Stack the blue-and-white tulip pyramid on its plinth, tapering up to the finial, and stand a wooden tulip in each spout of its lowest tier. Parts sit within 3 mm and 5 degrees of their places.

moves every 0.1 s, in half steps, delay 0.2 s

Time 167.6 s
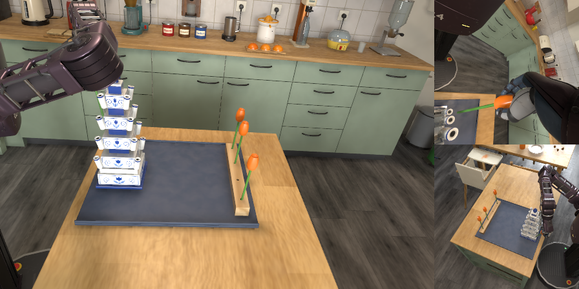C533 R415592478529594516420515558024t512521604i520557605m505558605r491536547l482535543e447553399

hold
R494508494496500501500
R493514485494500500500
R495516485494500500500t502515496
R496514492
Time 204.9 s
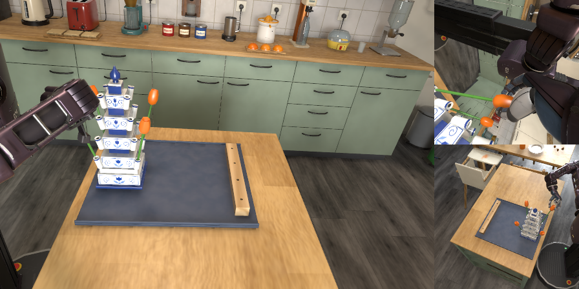C533 R419595427503548588400508500025t513521604i520559605m505560605r491536547l482535543e409581335

R501508504
R501508504
R501508504
hold
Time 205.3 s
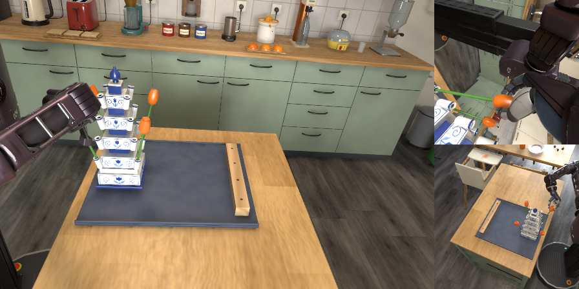C533 R419597428504548588400508500025t513521604i520559605m505560605r491536547l482535543e409581335

hold
R499500502
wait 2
R502516505500498500500
R504530508
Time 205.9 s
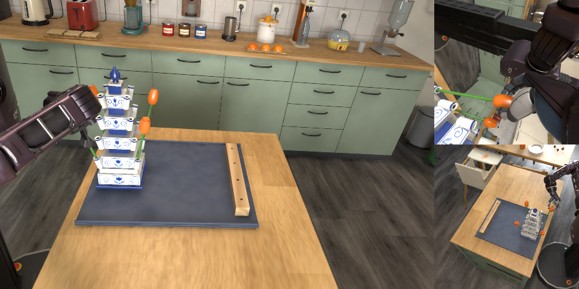C533 R419598428503548588400508500025t513521604i520559605m505560605r491536547l482535543e409581335

R507536509
R505532508
R504522506
R501512504
